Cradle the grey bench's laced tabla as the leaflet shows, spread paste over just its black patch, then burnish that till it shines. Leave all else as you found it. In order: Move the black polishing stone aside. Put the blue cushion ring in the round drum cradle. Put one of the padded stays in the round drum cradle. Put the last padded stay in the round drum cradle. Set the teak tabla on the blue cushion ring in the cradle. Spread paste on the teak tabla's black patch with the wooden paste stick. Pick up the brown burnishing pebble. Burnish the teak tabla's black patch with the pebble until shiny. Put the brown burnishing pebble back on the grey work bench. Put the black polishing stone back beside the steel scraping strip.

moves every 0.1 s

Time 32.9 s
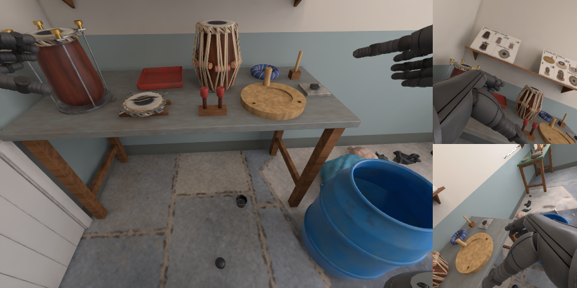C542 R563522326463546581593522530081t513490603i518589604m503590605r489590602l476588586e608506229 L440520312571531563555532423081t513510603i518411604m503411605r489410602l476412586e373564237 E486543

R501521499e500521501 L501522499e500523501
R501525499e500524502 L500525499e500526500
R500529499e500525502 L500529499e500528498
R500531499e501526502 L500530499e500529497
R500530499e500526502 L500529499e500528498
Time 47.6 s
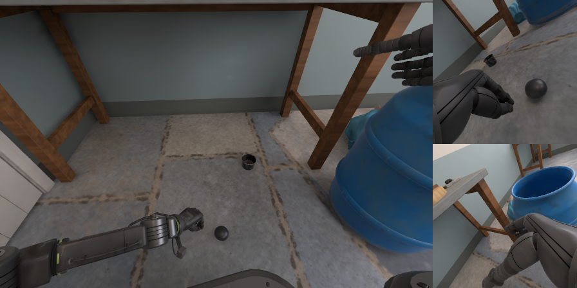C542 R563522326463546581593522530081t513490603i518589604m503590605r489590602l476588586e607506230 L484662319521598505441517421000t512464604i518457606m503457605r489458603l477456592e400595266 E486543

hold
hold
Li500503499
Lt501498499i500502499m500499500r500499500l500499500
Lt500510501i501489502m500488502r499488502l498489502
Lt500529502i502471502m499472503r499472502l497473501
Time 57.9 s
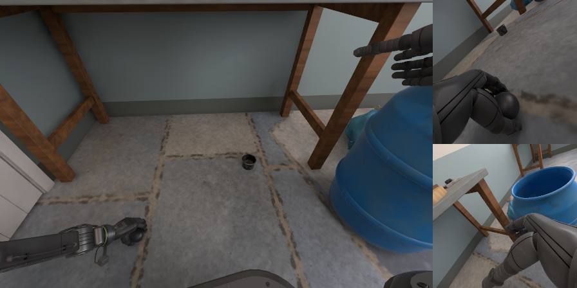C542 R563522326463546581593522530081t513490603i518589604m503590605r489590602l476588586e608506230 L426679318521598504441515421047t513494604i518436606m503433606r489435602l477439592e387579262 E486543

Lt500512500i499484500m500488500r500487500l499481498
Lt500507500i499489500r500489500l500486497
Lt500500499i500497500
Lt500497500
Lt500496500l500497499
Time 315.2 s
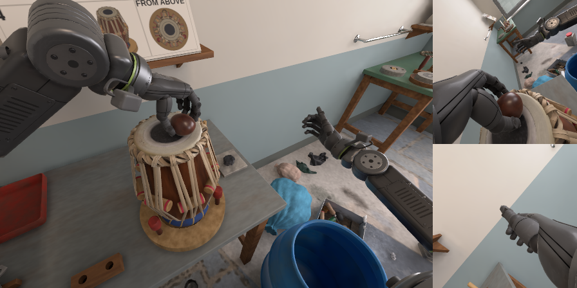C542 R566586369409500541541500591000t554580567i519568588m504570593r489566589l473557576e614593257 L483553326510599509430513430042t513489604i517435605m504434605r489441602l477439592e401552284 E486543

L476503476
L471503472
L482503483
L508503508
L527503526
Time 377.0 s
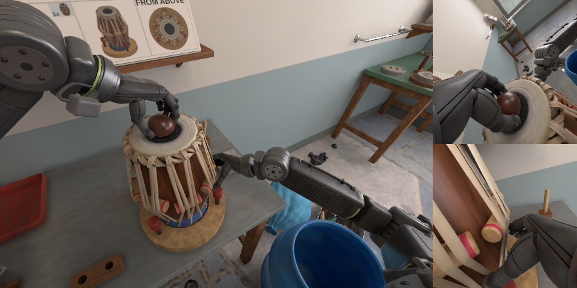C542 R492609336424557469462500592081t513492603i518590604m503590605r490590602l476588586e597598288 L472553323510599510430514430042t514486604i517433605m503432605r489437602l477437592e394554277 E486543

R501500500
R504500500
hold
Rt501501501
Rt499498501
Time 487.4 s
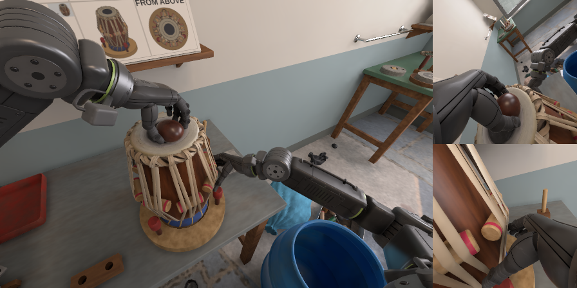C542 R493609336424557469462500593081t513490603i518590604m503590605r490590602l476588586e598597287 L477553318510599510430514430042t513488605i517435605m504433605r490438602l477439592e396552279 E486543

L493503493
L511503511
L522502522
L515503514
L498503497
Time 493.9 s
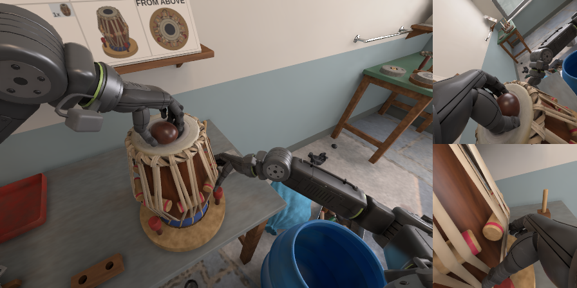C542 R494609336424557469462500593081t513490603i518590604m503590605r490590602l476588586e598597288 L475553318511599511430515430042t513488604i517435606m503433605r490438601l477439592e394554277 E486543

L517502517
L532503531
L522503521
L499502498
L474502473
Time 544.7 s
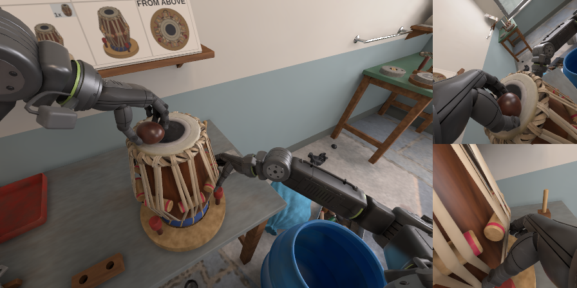C542 R494609336424557469462500593081t513489603i518589604m503590605r490590602l476588586e599598288 L469553319510599511430515430042t513488605i517434605m503433606r489439602l477439592e391554274 E486543

L536502535
L541503540
L534503532
L508503506
L480502479
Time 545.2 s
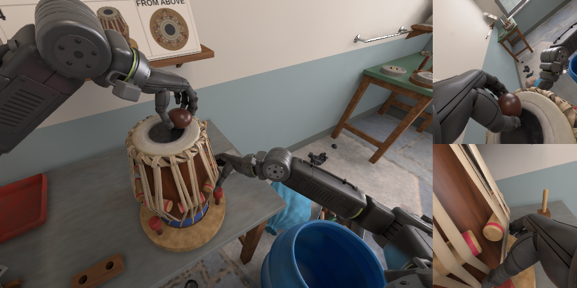C542 R493610336424557469462500593081t513489603i518589604m503590605r490590602l476588586e598598287 L480553331509599509430513430042t513488605i517434605m503433606r489439602l477439592e402552284 E486543

L458502459
L453502454
L471502471
L497502496
L523502522
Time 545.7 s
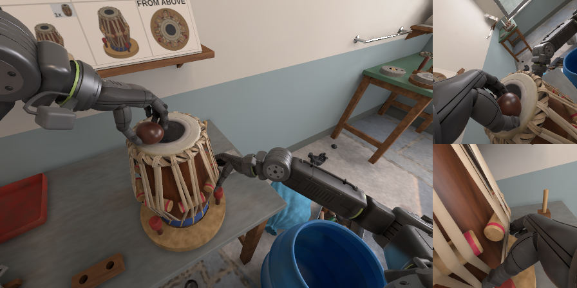C542 R494609336424557469462500593081t513489603i518589604m503590605r490590602l476588586e599598288 L468553318510599511430515430042t513488605i517434605m503433606r489439602l477439592e391555274 E486543

L538502537
L540503539
L531503529
L504502503
L480502479
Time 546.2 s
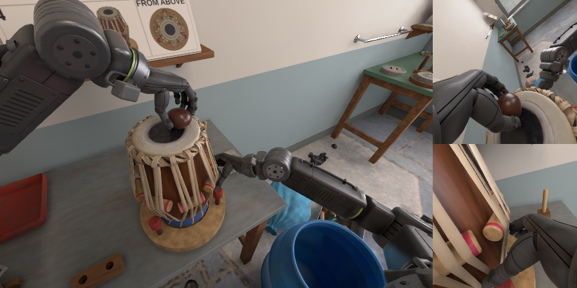C542 R493610336424557469462500593081t513489603i518589604m503590605r490590602l476588586e598598288 L480553331509599509430513430042t513488605i517435605m503433606r489439602l477439592e402552284 E486543

L474502474
hold
hold
hold
hold
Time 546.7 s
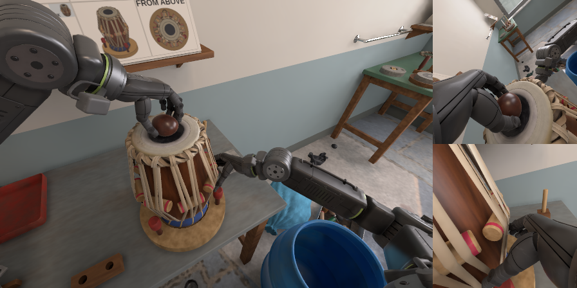C542 R494610336424557469462500593081t513489603i518589604m503590605r490590602l476588586e598597287 L474553324510599510430514430042t513488605i517434605m503433606r489439602l477439592e396554279 E486543

L496502496
L482503482
L470503470
L479503479
L500503501
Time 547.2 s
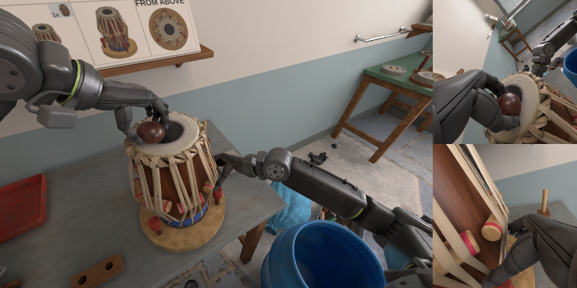C542 R493609336424557469462500593081t513489603i518589604m503590605r490590602l476588586e598597288 L468553318510599511430515430042t513488605i517434605m503433606r489439602l477439592e389555273 E486543

L525502526
L540503539
L540503538
L528503525
L500502499
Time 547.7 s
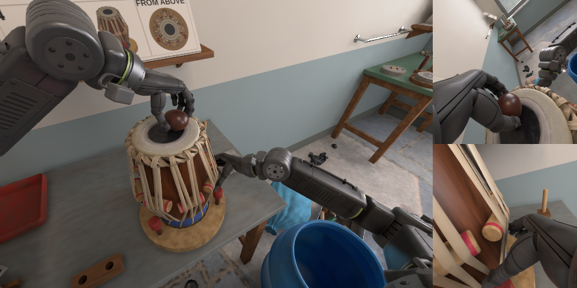C542 R493610336424557469462500593081t513489603i518589604m503590605r490590602l476588586e598597287 L480553330509599509430513430042t513488605i517435605m503433606r489439602l477439592e401553283 E486543

L474502474
L456503457
L453503455500501500500
L475503476
L503503503
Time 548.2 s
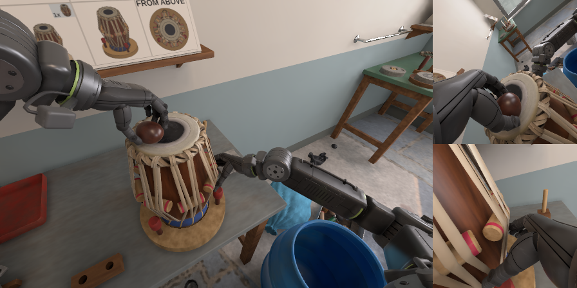C542 R494609336424557469462500593081t513489603i518589604m503590605r490590602l476588586e598597288 L468553319510599511430515430042t513488605i517434605m503433606r489439602l477439592e389555273 E486543

L529503528
L542503540
L539503537
L526503523
L499503497
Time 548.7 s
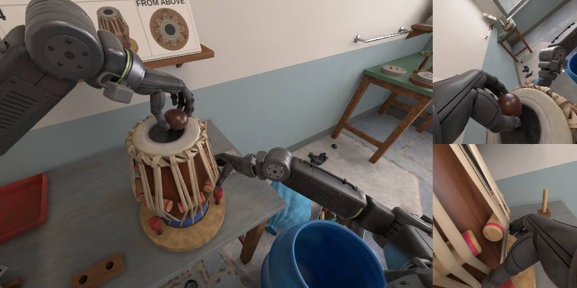C542 R493610336424557469462500593081t513489603i518589604m503590605r490590602l476588586e598598288 L479553330509599509429513430042t513488605i517435605m503433606r489439602l477439592e401553284 E486543

L474502474
L456503458
L453503454
L476503476
L505503505
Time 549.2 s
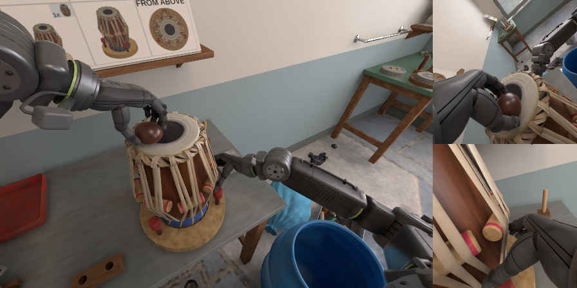C542 R494609336424557469462500593081t513489603i518589604m503590605r490590602l476588586e598598288 L467553318510599511430515430042t513488605i517434605m503433606r489439602l477439592e389555272 E486543

L531502531
L543503542
L538503536
L523503520
L495502494
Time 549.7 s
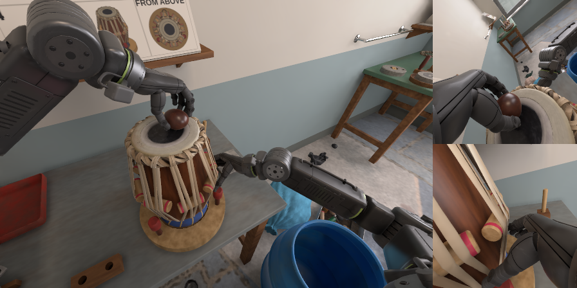C542 R493610336424557469462500593081t513489603i518589604m503590605r490590602l476588586e598597287 L479553330509599509429513430042t513488605i517435605m503433606r489439602l477439592e401553283 E486543

L472502472
L456503457
L454503455
L477503477
L507503506
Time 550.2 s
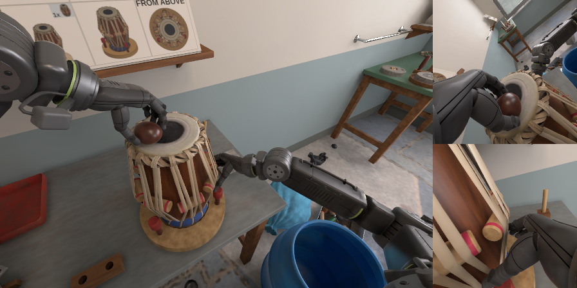C542 R494610336424557469462500593081t513489603i518589604m503590605r490590602l476588586e598597288 L467553318510599511430515430042t513488605i517434605m503433606r489439602l477439592e389555272 E486543

L532503532
L544503543
L538503536
hold
L494502492
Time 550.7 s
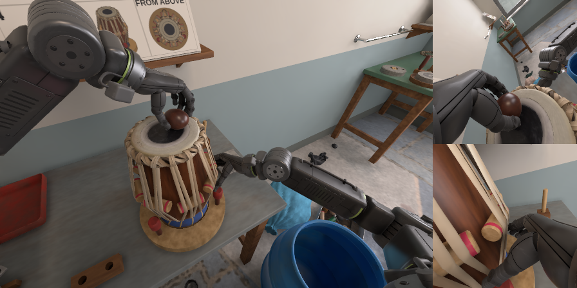C542 R493610336424557469462500593081t513489603i518589604m503590605r490590602l476588586e598597287 L479553330509599509429513430042t513488605i517435605m503433606r489439602l477439592e401553283 E486543

L470502471
L455502457
L453503455
L478503478
L509503508
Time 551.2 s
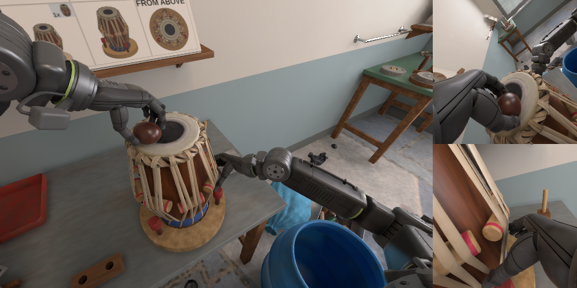C542 R494609336424557469462500593081t513489603i518589604m503590605r490590602l476588586e598598288 L466553318510599511430515430042t513488605i517434605m503433606r489439602l477439592e389555272 E486543

L534502533
L545503543
L537503535
hold
L494503493
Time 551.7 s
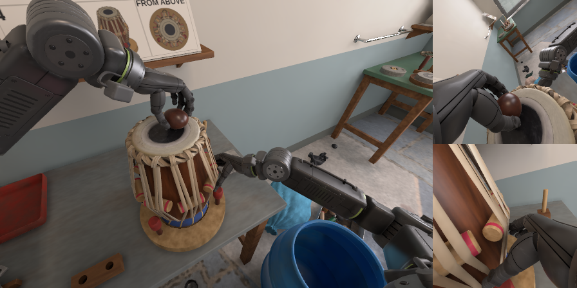C542 R493610336424557469462500593081t513489603i518589604m503590605r490590602l476588586e598598288 L479553331509599509429513430042t513488605i517435605m503433606r489439602l477439592e401553284 E486543

L471502471t500466489i500518496m500512497
L455502456
L454503454
L478502479
L510502509
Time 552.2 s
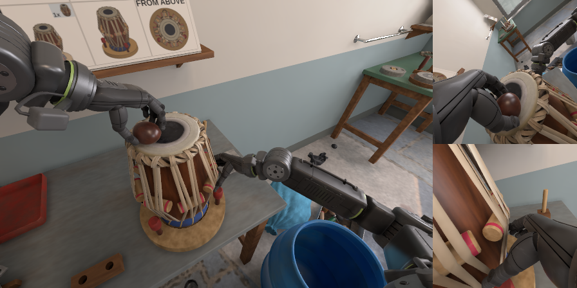C542 R494609336424557469462500593081t513489603i518589604m503590605r490590602l476588586e598597288 L467553318510599511430515430041t512487604i518434605m503432606r489438602l477439592e389555272 E486543

L535502535
L545503544
L537503534
L520503517
L492502491t503467490
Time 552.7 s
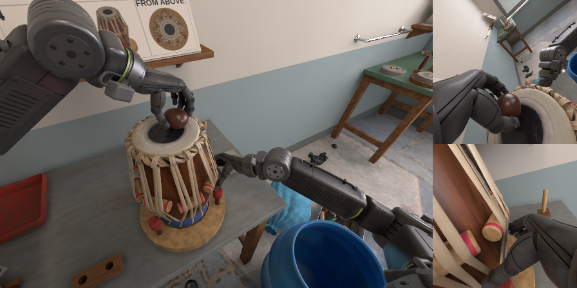C542 R493610336424557469462500593081t513489603i518589604m503590605r490590602l476588586e598597287 L479553331509599509429513430042t511488604i518435605m503433605r489439602l477439592e401553284 E486543

L470502471
L455503456
L454503455
L479503479
L510502509
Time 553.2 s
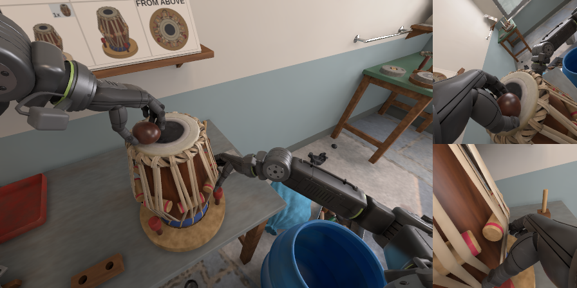C542 R494609336424557469462500593081t513489603i518589604m503590605r490590602l476588586e598597288 L467553318510599511430515430042t512488604i518435605m503433605r489438602l477439592e389555272 E486543

L535502535
L545503544
L537503534
L520503517
L493503492
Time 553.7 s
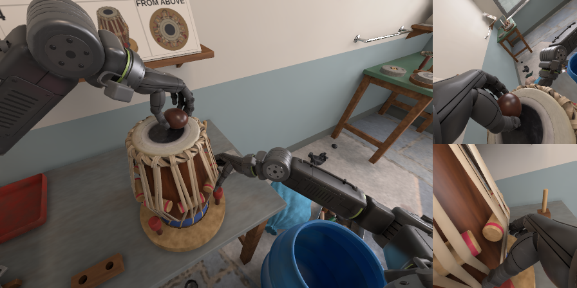C542 R493610336424557469462500593081t513489603i518589604m503590605r490590602l476588586e598598288 L479553330509599509429513430042t513488604i518435605m503433605r489439602l477439592e401553284 E486543

L470502471
L455502456
L454503454
L479503479
L510503510
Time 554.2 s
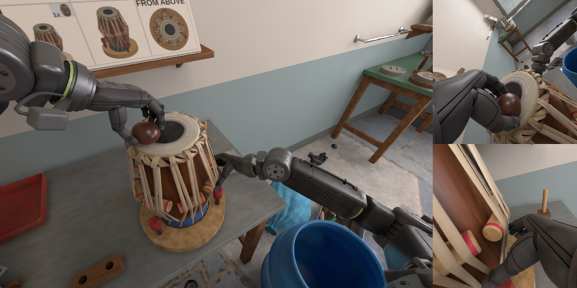C542 R494609336424557469462500593081t513489603i518589604m503590605r490590602l476588586e598598288 L466553318510599511430515430042t513488604i518435605m503433605r489439602l477439592e389555272 E486543

L536503535
L546503544
L537503534
hold
L491502491
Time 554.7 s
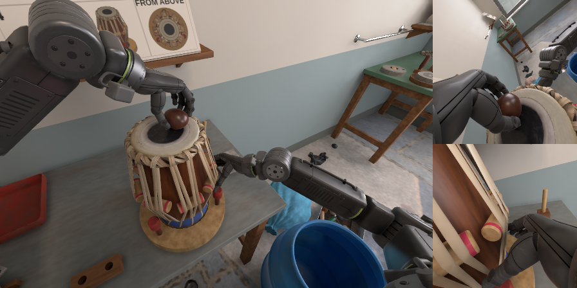C542 R493610336424557469462500593081t513489603i518589604m503590605r490590602l476588586e598597287 L479553331509599509429513430041t513488604i518435605m503433605r489439602l477439592e401553283 E486543

L472502473
L472503473
L482503483
hold
L498503498
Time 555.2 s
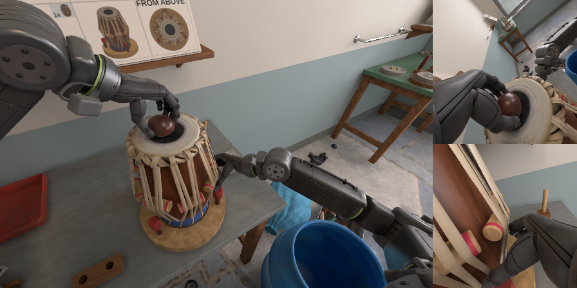C542 R494609336424557469462500593081t513489603i518589604m503590605r490590602l476588586e598598288 L472553324510599510430514430041t513488604i518434605m503433605r489439602l477439592e394555278 E486543

hold
L501503501
L515503515499499500500
L528503527
L526503524
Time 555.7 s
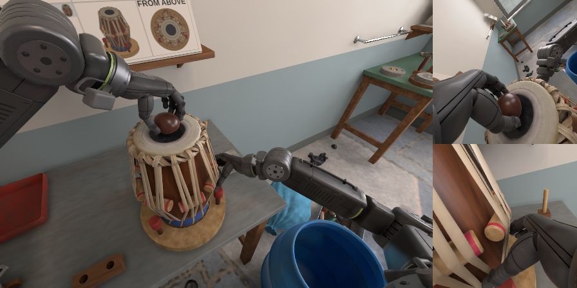C542 R494609336424557469462500593081t513489603i517590604m503590605r490590602l476588586e599598288 L476553328510599509430514430042t513488604i518435605m503433605r489439602l477439592e399554282 E486543

L510503508
L484503483
L465503465
L455502456
L459502460
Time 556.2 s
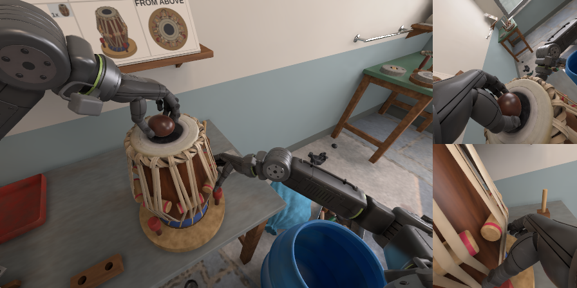C542 R493610336424557469462500593081t513489603i518589604m503590605r490590602l476588586e598597287 L470553322510599510430514430041t513488604i518434605m503433605r489439602l477439592e392555276 E486543

L487502487
L518503518
L541503540
L547503546
hold
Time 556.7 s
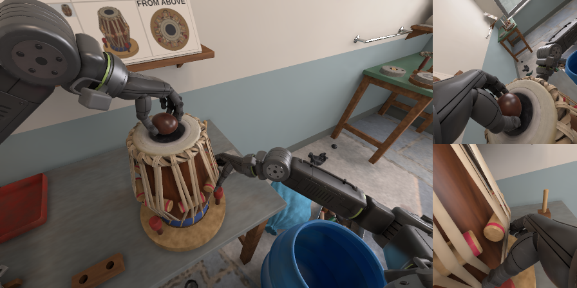C542 R494610336424557469462500593081t513489603i518590604m503590605r490590602l476588586e598598288 L476553328510599509430513430042t513488604i518435605m503433605r489439602l477439592e398553281 E486543

L510503508
L483503482
L465502465
L456502456
L460503460
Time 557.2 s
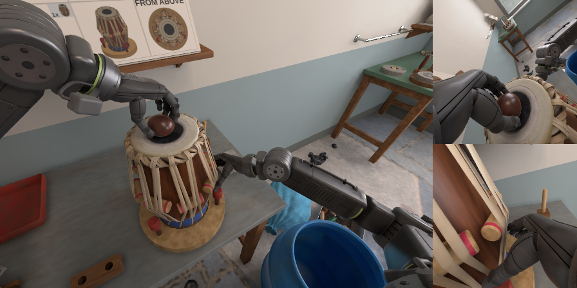C542 R493610336424557469462500593081t513489603i518589604m503590605r490590602l476588586e598597287 L470553322510599510430514430041t513488604i518434605m503433605r489439602l477439592e392554276 E486543

L487503487
L517502517
L540502540
L547503546
L533503530
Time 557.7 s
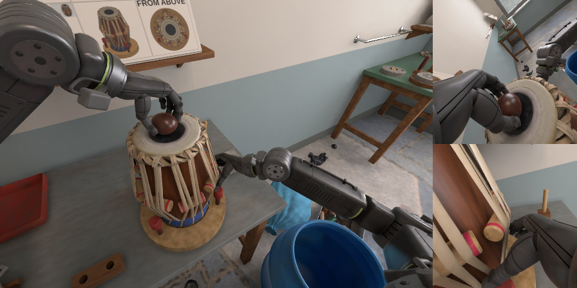C542 R494610336424557469462500593081t513489603i518590604m503590605r490590602l476588586e598598288 L475553328510599509430513430041t513488604i518435605m503433605r489439602l477439592e398553281 E486543

L511503508
L484502483
L465502466
L455502457t500467490i499518497r501506498
L459502460
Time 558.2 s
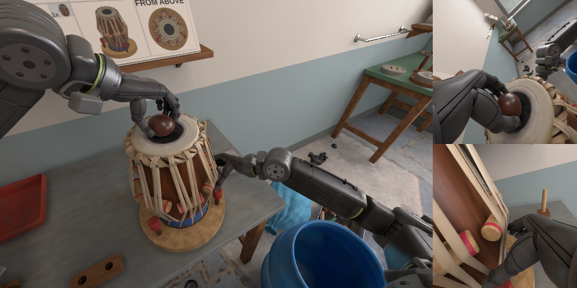C542 R493610336424557469462500593081t513489603i518589604m503590605r490590602l476588586e598597287 L470553322510599510430514430041t513488604i518434605m503433605r489439602l477439592e392554276 E486543

L486502486
L517503516r501505499
L540503539
L547503546
L533503531
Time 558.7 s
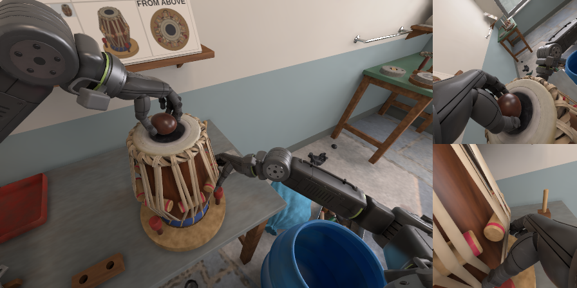C542 R494610336424557469462500593081t513489603i518590604m503590605r490590602l476588586e598598288 L475553328510599509430513430042t512488604i518435605m503433605r490439602l477439592e398553281 E486543

L512503509
L484503484
L465503466
L455502456
L458503459
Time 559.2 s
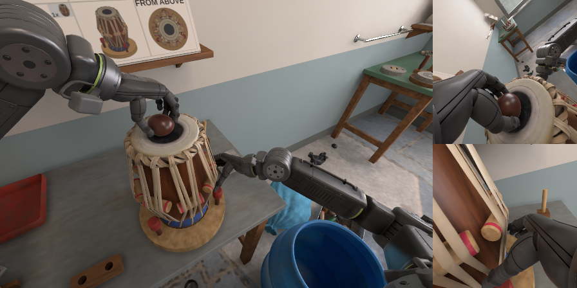C542 R493610336424557469462500593081t513489603i518589604m503590605r490590602l476588586e598597287 L470553322510599510430514430042t512488604i518435606m503433605r490438602l477439592e392555276 E486543

L485503486
L517502516
L540503539
L547503546
L533503531t502466490
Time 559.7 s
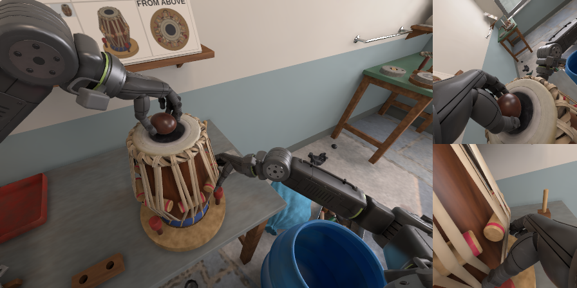C542 R494610336424557469462500593081t513489603i518590604m503590605r490590602l476588586e598598288 L475553328510599509430513430042t512488604i518435606m503433605r490439602l477439592e398554281 E486543

L512503510
L485503484
L466502467
L455502456
L457503458
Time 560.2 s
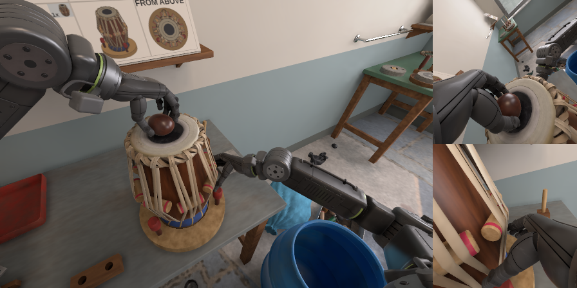C542 R493610336424557469462500593081t513489603i518589604m503590605r490590602l476588586e598597287 L472553325510599510430514430041t512488604i518435606m503433605r490438602l477439592e392555276 E486543

L484503484
L516502515
L540502539
L548503546
L534503532
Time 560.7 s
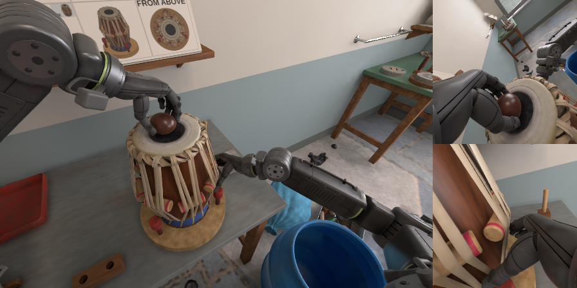C542 R494610336424557469462500593081t513489603i518590604m503590605r490590602l476588586e598598288 L475553328510599509430513430042t512488604i518435606m503433605r490439602l477439592e398554281 E486543

L513503510
L486503485
L466502467
L455502456t503467490r501505499
L456502458
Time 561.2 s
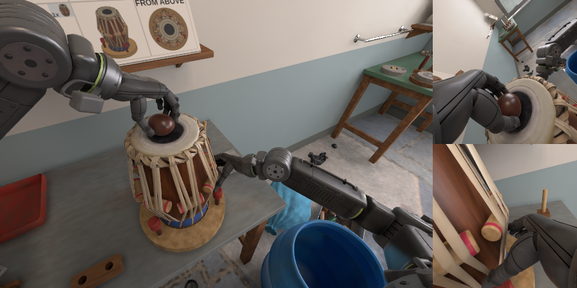C542 R493610336424557469462500593081t513489603i518589604m503590605r490590602l476588586e598597287 L470553323510599510430514430041t512488604i518435606m503433605r490438602l477439592e393554276 E486543

L484503484
L515503515
L540503538
L547503546
L534503532
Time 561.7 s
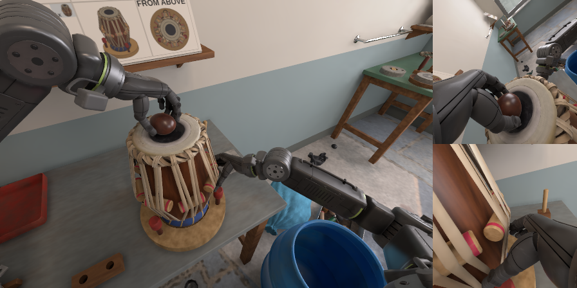C542 R494610336424557469462500593081t513489603i518590604m503590605r490590602l476588586e598598288 L475553328510599509430513430041t514488604i518435606m503433605r490439602l477439592e397554280 E486543

L514502512
L487503486
L467503468
L454503456
L455502456
